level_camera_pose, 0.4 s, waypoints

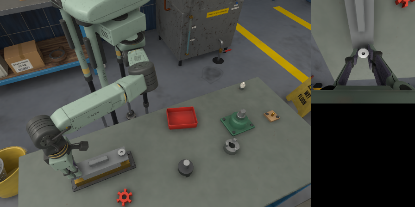R -308 714 302, 0 100 0, 30 0 -95, 26. Base. Camera 1670, -2 77 64, 100 2 0
R423678326500600500530500405026 B500500500

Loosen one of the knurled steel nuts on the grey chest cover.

R423678325500600500540500409016
